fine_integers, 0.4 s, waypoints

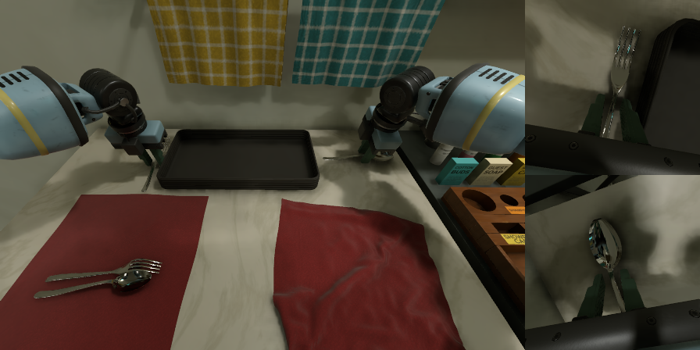R 698 -276 817, 25 -1 -97, -97 1 -25, 24. L 672 284 817, 20 0 -98, 0 -100 0, 24. Base. Head 0 45. Camera 227 0 1207, 71 0 -71, 0 -100 0
69793,-27603,81730,-20764,21014,-2695,2379,67213,28449,81653,31231,-53,3191,2369,0,0,0,12,7840

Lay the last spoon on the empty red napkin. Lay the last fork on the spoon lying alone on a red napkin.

69796,-27601,81736,-20760,21011,-2710,0,67213,28455,81653,31176,-49,3192,0,-5,-8,0,10,7840
